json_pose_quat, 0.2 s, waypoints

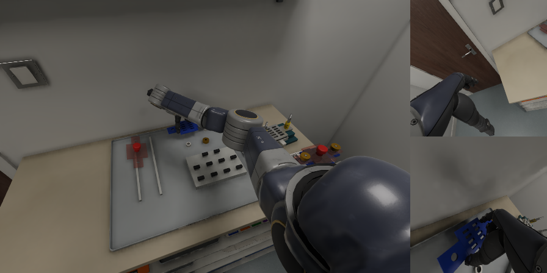R 675 -338 60, 1 -1 -100, 25 -97 1, 59, tips 15 -2 125, 16 99 126, 6 45 63, -10 42 56, -22 41 51. L 368 452 346, 0 0 -100, -100 0 0, 96, tips 15 12 123, 21 -106 124, 4 -106 125, -13 -107 122, -28 -104 102. Base. Head -34 44. Camera 102 -45 607, 59 -41 -70, -57 -83 0
{"right": {"position": [0.675, -0.338, 0.060], "rotation": [0.006, 0.992, 0.128, 0.002], "gripper": 0.059, "thumb": [0.015, -0.002, 0.125], "index": [0.016, 0.099, 0.126], "middle": [0.006, 0.045, 0.063], "ring": [-0.010, 0.042, 0.056], "little": [-0.022, 0.041, 0.051]}, "left": {"position": [0.368, 0.452, 0.346], "rotation": [0.002, 0.707, -0.707, 0.000], "gripper": 0.096, "thumb": [0.015, 0.012, 0.123], "index": [0.021, -0.106, 0.124], "middle": [0.004, -0.106, 0.125], "ring": [-0.013, -0.107, 0.122], "little": [-0.028, -0.104, 0.102]}, "base": [0.000, 0.000, 0.000], "head": [-0.601, 0.768]}

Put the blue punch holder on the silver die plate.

{"right": {"position": [0.645, -0.374, 0.084], "rotation": [0.006, 0.991, 0.132, 0.001], "gripper": 0.044, "thumb": [0.016, 0.020, 0.125], "index": [0.016, 0.077, 0.128], "ring": [-0.011, 0.042, 0.056], "little": [-0.021, 0.041, 0.052]}, "left": {"rotation": [0.001, 0.707, -0.707, 0.000]}}
